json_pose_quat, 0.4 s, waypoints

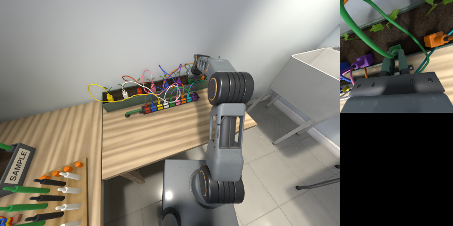R 685 27 120, 47 10 -88, 21 -98 0, 13. Base. Head 1 53. Camera 15 168 602, 60 1 -80, 2 -100 0
{"arm": {"position": [0.685, 0.027, 0.120], "rotation": [0.025, -0.963, -0.101, -0.247], "gripper": 0.013}, "base": [0.000, 0.000, 0.000], "head": [0.017, 0.924]}

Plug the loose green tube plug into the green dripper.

{"arm": {"position": [0.685, 0.026, 0.125], "rotation": [0.025, -0.961, -0.101, -0.256], "gripper": 0.032}}
